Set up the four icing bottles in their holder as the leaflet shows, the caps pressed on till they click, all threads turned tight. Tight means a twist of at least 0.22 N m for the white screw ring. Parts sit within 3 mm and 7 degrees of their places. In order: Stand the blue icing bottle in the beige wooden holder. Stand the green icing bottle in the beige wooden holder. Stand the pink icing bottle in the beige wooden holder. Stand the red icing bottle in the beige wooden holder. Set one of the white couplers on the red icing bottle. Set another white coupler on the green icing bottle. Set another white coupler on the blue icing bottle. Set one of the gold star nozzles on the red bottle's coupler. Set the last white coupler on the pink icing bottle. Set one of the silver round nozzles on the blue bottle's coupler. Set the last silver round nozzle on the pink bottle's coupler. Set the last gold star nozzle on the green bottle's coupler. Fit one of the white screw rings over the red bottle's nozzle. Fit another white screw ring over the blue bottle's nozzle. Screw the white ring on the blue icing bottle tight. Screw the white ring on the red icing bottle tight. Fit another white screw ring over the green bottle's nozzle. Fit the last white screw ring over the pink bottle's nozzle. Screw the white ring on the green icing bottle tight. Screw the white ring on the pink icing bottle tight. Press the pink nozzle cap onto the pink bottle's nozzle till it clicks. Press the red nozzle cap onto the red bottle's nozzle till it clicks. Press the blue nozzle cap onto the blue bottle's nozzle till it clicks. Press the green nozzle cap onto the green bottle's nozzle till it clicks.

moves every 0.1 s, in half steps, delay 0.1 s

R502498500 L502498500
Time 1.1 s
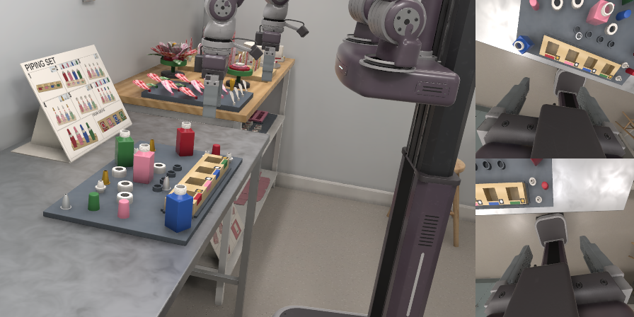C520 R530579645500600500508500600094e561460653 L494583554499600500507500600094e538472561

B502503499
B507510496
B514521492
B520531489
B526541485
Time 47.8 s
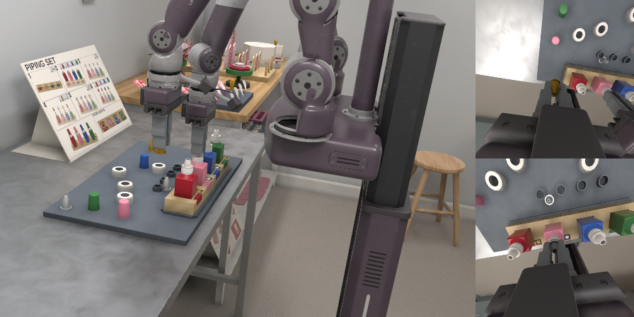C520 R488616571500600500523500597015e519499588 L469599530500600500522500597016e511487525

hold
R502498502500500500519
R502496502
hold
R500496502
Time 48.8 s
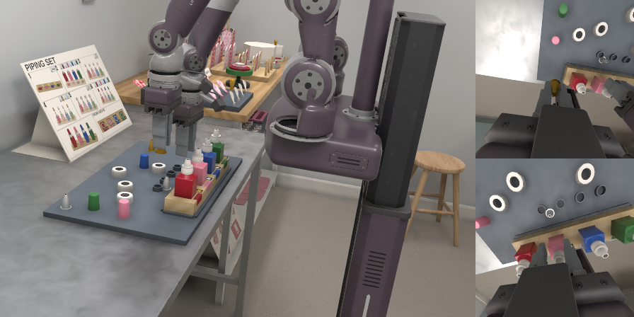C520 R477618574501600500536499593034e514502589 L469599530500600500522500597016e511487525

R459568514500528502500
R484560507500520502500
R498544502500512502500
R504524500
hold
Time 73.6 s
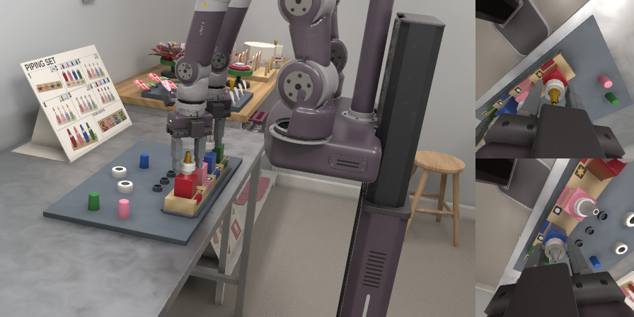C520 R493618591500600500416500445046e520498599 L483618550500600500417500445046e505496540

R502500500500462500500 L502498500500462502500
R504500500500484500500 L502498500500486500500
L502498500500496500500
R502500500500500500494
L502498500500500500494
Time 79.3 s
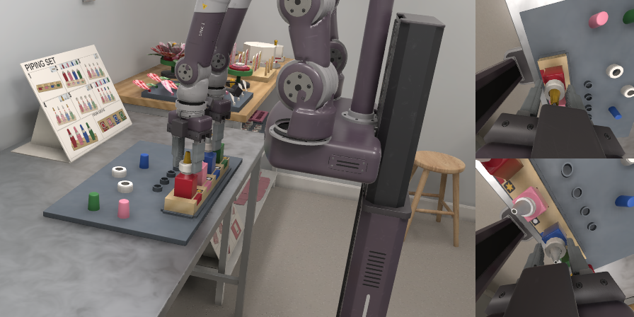C520 R493619592500600500412500548046e520498599 L483619550500600500412500548046e505497540

R502498500500388500500 L502500500500388502500
R502498500500388500500 L502500500500388500500
R502498500498390500500 L502498500498392500500
R502498500498412500500 L502498500498412500500
R502498500500436500486 L502498500500436502486
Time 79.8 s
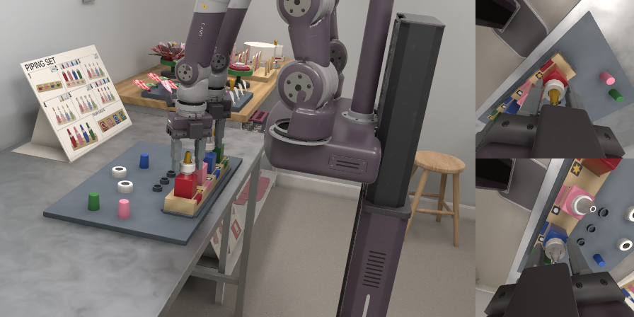C520 R493619592500600500413500450046e520498599 L483619550500600500413500450046e505497540

R502500500500462502500 L502498500500462502500
R502500500500484502500 L502498500500484500500
R502500500500496500500 L502500500500496500500
R502500500500500500494
L502500500500500500494
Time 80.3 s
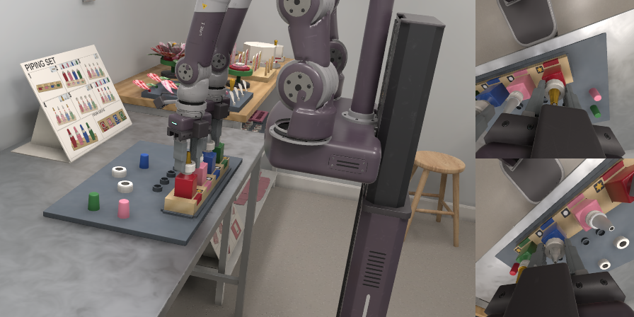C520 R493619592500600500434500425037e520498599 L483619550500600500434500425037e505497540

hold
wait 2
R502500500500534500500 L502500500500534500500
R502500500500568500500 L502500500500568500500
R502500498500594500500 L502500500502594500500
R502500498500606500500 L502500500502606500500
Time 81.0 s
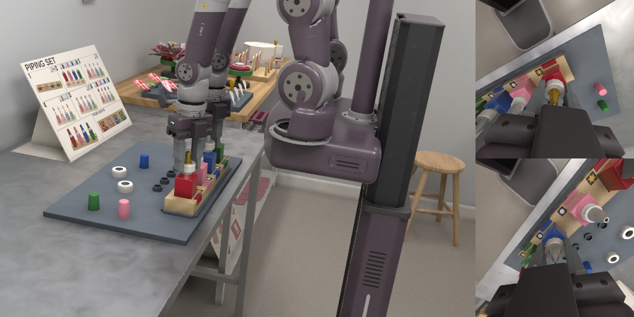C520 R493619592500600500418500443037e520498599 L483619550500600500418500442036e505497540

R502500500500612500500 L502500500500612500500
R502500500500614500500 L502500500500614500500
R502500500500614500500 L502500500500614498500
R502500500500612500500 L502500500500612498500
R504500500500614500500 L502500500500614498500
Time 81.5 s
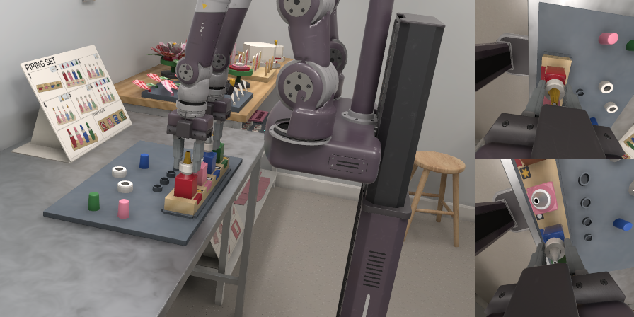C520 R493619592500600500407500538037e520498599 L483619550499600500407500537036e505497540

R504500500500614500500 L502500500502616498500
R504500500500614498500 L502500500502614498500
R504500500500612498500 L502500500500612500500
R504500500500614498500 L502500500500614500500
R504500498500614500500 L502500500500614500500
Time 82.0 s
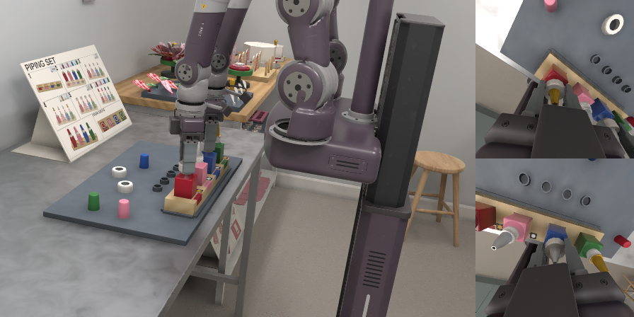C520 R492619592500600500485500599037e520498600 L483619550500600500485500599036e504497540

R502500498500616500500 L502500498500614500500
R502502500500614500500 L502500498500614500500
R502502500500614500500 L502500498500614500500
R504502500500612500500 L502500500500612500500
R504500500500614500500 L502500500500614500500
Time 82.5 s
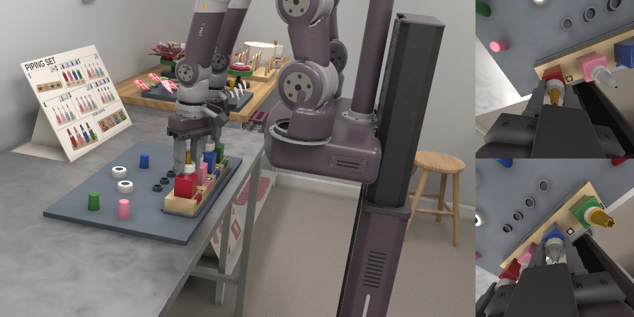C520 R492619592500600500578500563037e520498599 L483619550500600500577500564036e504497540

R504502500500614500500 L502500498500614500500
R504502498500612498500 L502500498500612500500
R504500498500612498500 L502500500500614500500
R504500498500614500500 L502500500500616500500
R504502498500610500500 L502500498500610500500
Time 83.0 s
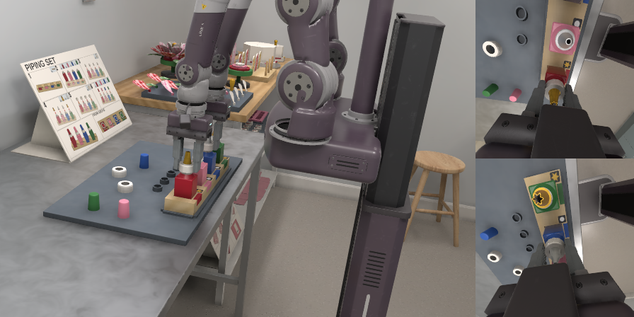C520 R492619592499600500594501466037e520498599 L483619550500600500594500466036e504497540

R504500498498590498500 L502500498500588500500
R504500498498564498510 L502500498500564500510
R502500498500538498509 L502500500500538500500
R502500498500510498500 L502500500500510500500
R502500498498472500500 L502498500500472500500
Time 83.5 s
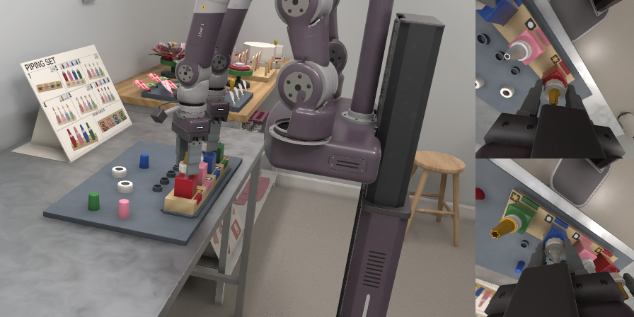C520 R493619592500600501549501413037e520498599 L483620550500600500550500413046e504497540

R502500498498434500500 L502498500500436500500
R502500498500406500500 L502498498500408500500
R502500498500392500500 L502498498498392500500
R502498500500388498500 L502498500498388500500
R502498500500386498500 L502498502498386500500
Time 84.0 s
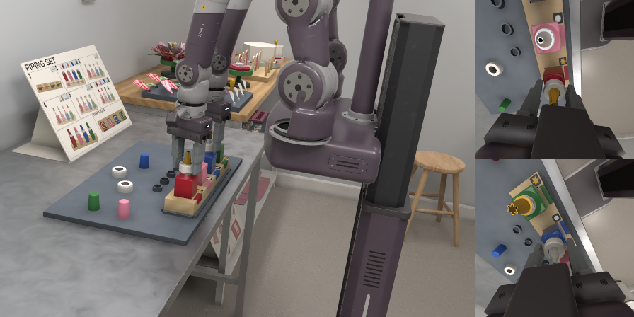C520 R493619591500600501589501455046e520498599 L483619550500600500590500456046e504497540

R502498500498388500500 L502500500500388500500
R502500500498386500500 L502500500500386500500
R502500500500386500500 L502498498500386500500
R502498500500388500500 L502498500498388500500
R502498500500388500500 L502498500498388500500
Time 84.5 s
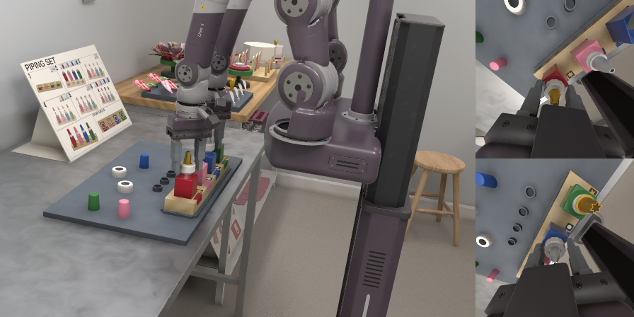C520 R493619591500600500584500554046e520499599 L483619550500600500584500555046e504497540

R502498500500386500500 L502500500498386502500
R502500500500386500500 L502500500500386502500
R502498500500388500500 L502498500500388500500
R502498500500386500500 L502498500500388500500
R502498500500386500500 L502498500500386500500
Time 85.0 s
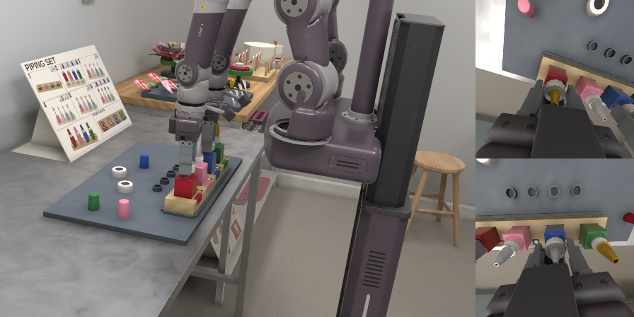C520 R493619592500600500498500600046e520498599 L483620550500600500497500600046e504497540

R502500500500386500500 L504498500500386500500
R502500500500388500500 L502498500500388500500
R502498500500388500500 L502498500498388502500
R502498500500386500500 L502498500498386502500
R502498500500386500500 L502498500500386500500
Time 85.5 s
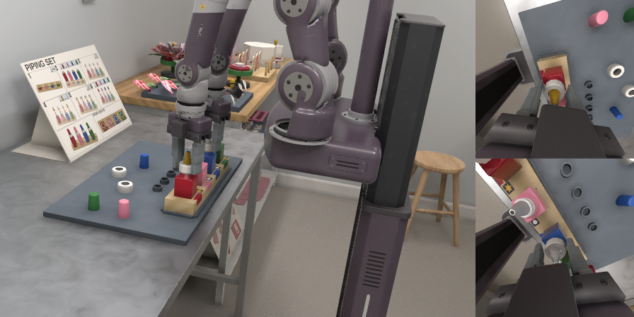C520 R493619591500600500413500550046e520498599 L483619550500600500413500549046e503497540

R502500500500388500500 L502500500500388500500
R502498500500388500500 L502500500500388500500
R502498500500390500500 L502498500498390502500
R502498500500410502500 L502498500498410502500
R502500500500436502486 L502498500500436500485
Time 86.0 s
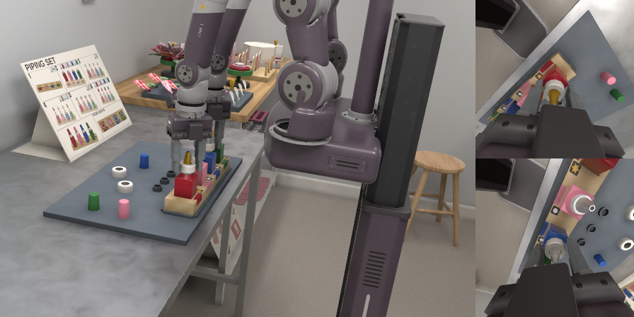C520 R493619591501600500413500451046e520499599 L483620550500600500413500451046e503497540

R502498500500464500500 L502498500500464500500
R502498500500484500500 L502498500500484500500
hold
R502498500500500500494
R502498500500500500500 L502498500500500502494
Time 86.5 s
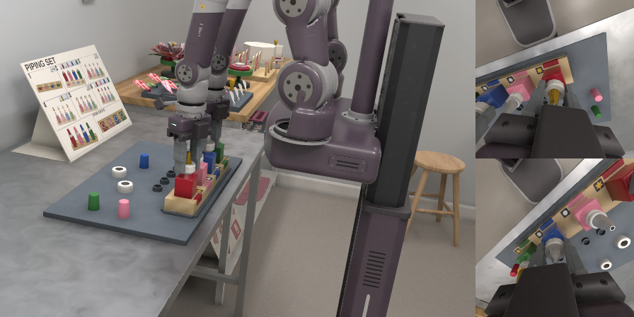C520 R493619592500600500433500426037e520498599 L483619550500600500433500426036e503497540

hold
hold
L500498500500500500500
hold
hold
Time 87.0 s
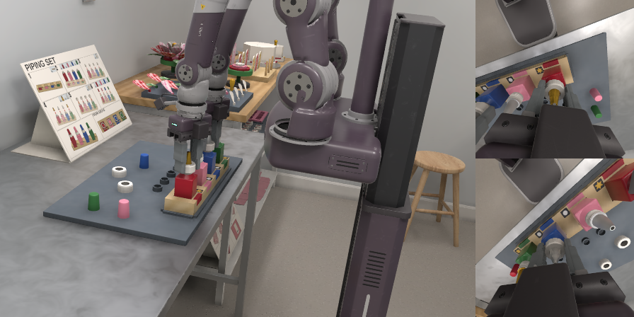C520 R493619592500600500433500426037e520499599 L483619550500600500433500426036e503497541

hold
R502498500500532500500 L502498500500532500500
R502498500500568500500 L502498500502568500500
R502498500500594500500 L502498500502594500500
R504498498500606500500 L502500500502606500500
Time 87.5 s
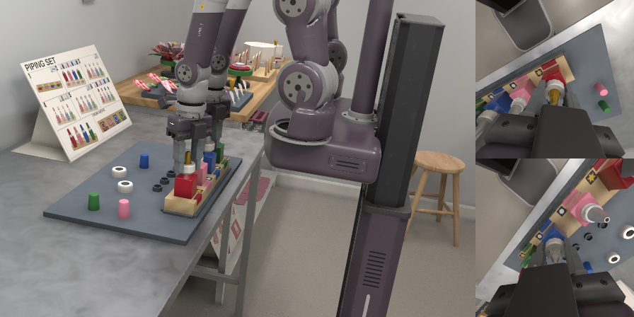C520 R493619592500600500417500444037e520499599 L483619550500600500417500444036e503497541

R504500498500610500500 L502500500502610500500
R504500500500614500500 L502500500502612500500
R504500500500612498500 L502500500500612500500
R504500500500612498500 L502500500500612500500
R504500500500612498500 L502500500500612498500
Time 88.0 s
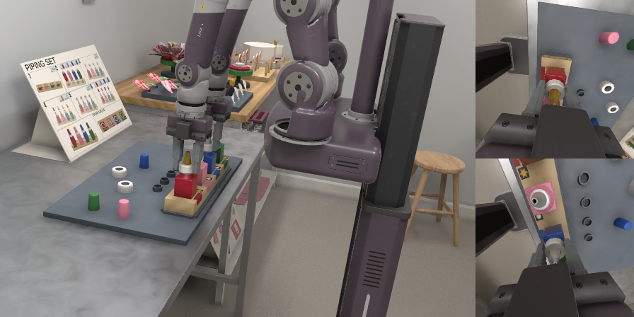C520 R492619592499600500408499539037e520499599 L483620550500600500408500539036e503497540

R504500500500612500500 L502500500500612498500
R504500498500612500500 L504500500502614500500
R504500498500612500500 L504500498502612500500
R504500498500612498500 L502500498500612498500
R504500500498612498500 L502500500498612498500
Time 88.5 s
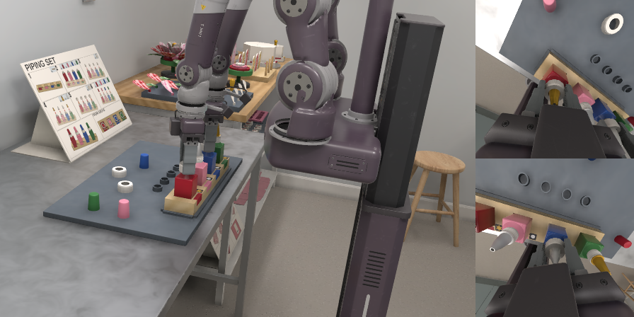C520 R492619592499600501486499599037e520499599 L483620550499600501485499599036e503497540

R502500500498612500500 L502500500500612500500
R502500500500612500500 L502500498500612500500
R502500498502612500500 L502500498500612500500
R502500498500612500500 L502500498500612500500
R504500500500614500500 L502500498500614500500
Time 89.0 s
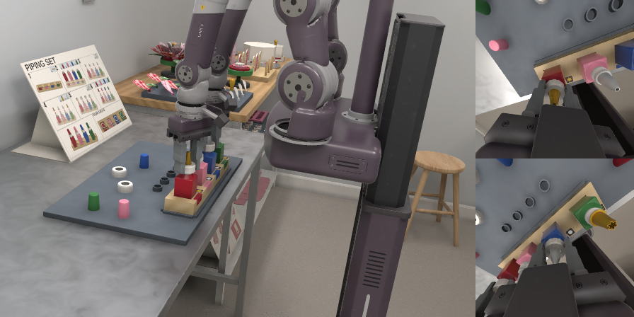C520 R493619592500600500577500564037e520499599 L483620550500600500576500565036e503497540

R504500500500612500500 L502500498500614500500
R504500498500614500500 L502500500500614500500
R504500498500608500500 L502500500500608500500
R504500498500582498500 L502500498500582500500
R504500498500552498500 L502500498500552500500
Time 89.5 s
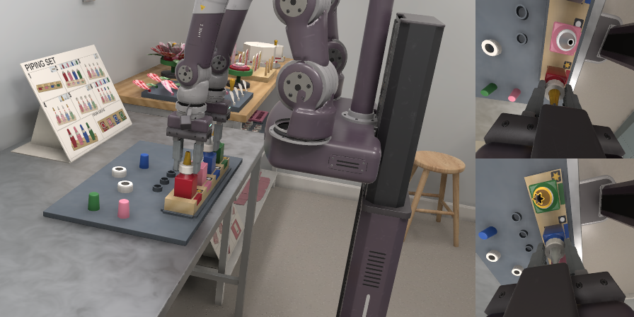C520 R493620592499600500595501468037e520499599 L483620550500600500595500469036e503497541

R504500498500526498500 L502500498500528500500
hold
hold
R504500500500504500500
hold
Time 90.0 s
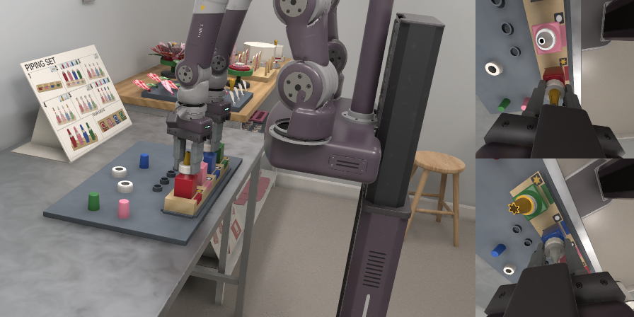C520 R492620592500600500585500448037e520499599 L483620550500600500585500448036e503497541

hold
R504498498500502500516 L502498500500502500517
hold
R502496500 L502496498
R500492500 L502492498
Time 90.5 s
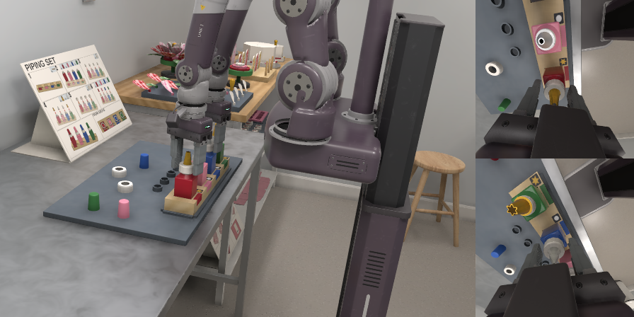C520 R493620591500600500584500446053e520499599 L483620550500600500585500447053e503497541

R500476500 L502482500
R500456500500498500500 L502468500500494500500
R498426500500486500500 L500452498500476500500
R492410500500470500500 L496442492500456500500
R468438500500440498500 L491448485500440500500
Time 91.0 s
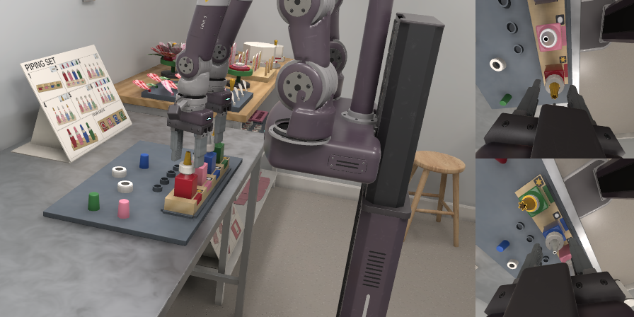C520 R492611592500600500586500449053e526493601 L483614550500600500588500453053e508493538

R440484501500412498500 L489464481498428498500
R416524499500398498500 L481476477498422498500
R404548500500396500500 L479484475500422500500
R402560500500396500500 L482488471500424500500
R404560500500394502500 L482488471498424500500
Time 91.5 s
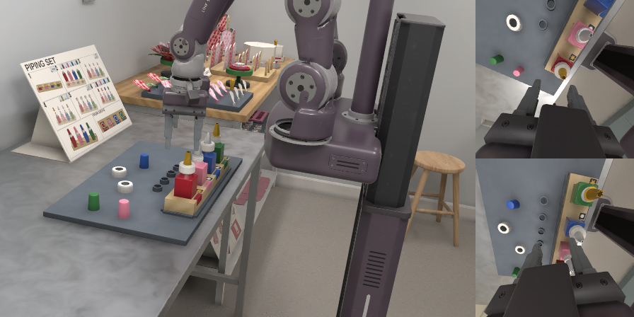C520 R476607591501600500598499522053e518497602 L479604545500600500599500515053e513488532

R406558499498396502500 L482486471498424500500
R406560501498396502500 L482488471498424500500
R404562500500394504500 L480488471500422500500
R408560499500398504500 L480490471500426500500
R420558499500408502500 L484490473498432500500
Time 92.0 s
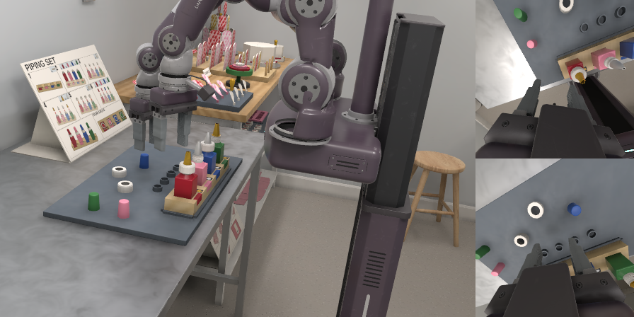C520 R450623591501600500538499592053e498518600 L473601537500600501565499576053e512487528

R436554500500422502500 L487492477498442500500
R460544502498442502500 L491492483498458500500
R478532501498460504500 L495494490500472500500
R490516501500480504500 L500496496500486502500
hold
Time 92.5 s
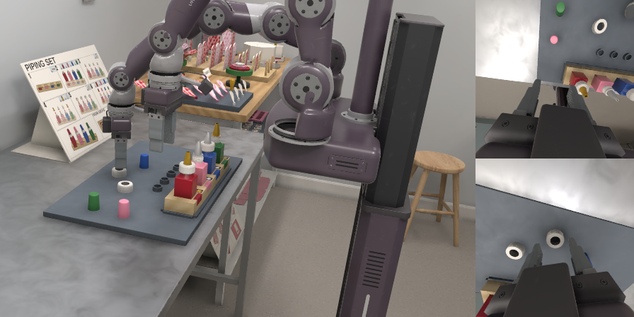C520 R436636591501600500476500597053e489536600 L469600531500600500524499597053e511487525

hold
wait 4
R502498502
hold
hold
hold
